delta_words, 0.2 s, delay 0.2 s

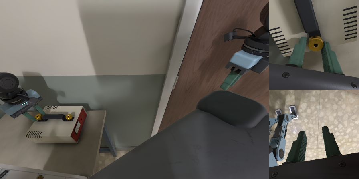R 327 254 284, 0 100 0, 86 0 51, 30. L -453 446 276, 0 100 0, -47 0 -88, 30. Base. Camera 565, 0 70 71, 100 0 0

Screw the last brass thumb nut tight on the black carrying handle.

R right 0 L near 5 ccw 54 B500500500
